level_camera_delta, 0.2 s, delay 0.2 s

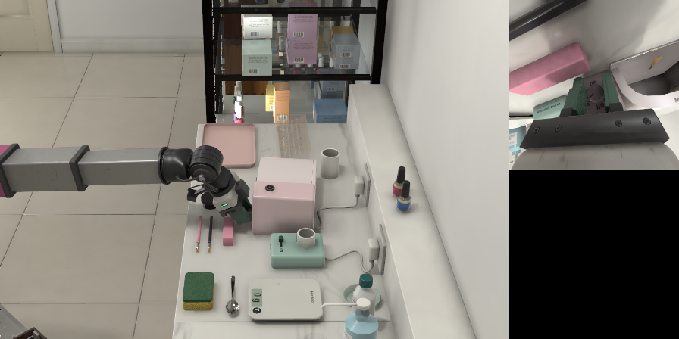R -27 1104 1595, 48 87 14, 8 -20 98, 27. Camera 1145, 0 52 85, 100 0 0

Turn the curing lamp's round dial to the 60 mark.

R500500500500501500510
